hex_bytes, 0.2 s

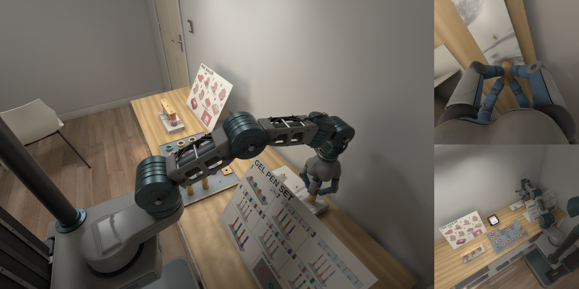R 327 650 511, 0 100 0, 75 0 -66, 21, tips 0 -20 157, 21 0 157, 0 20 157, -19 0 157. Base. Camera 757, -3 64 77, 100 5 0

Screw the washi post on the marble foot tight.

7FA7FD8018087F4AC4F68800800800800800800800800800800800800800800800
